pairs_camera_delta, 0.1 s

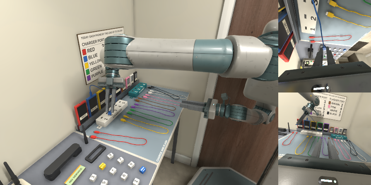R 244 62 862, -86 -13 49, 50 -41 76, 26. L -148 90 783, -4 99 -13, 100 3 -7, 15. Base. Camera 569, -1 -89 -46

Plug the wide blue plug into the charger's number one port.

R: position x=+0 y=+0 z=+0 | L: position x=-12 y=-21 z=-3 rotation rx=+14.8 ry=-11.5 rz=-5.5 grip=-15 | base forward=+0 left=+0 turn_left=+0.0
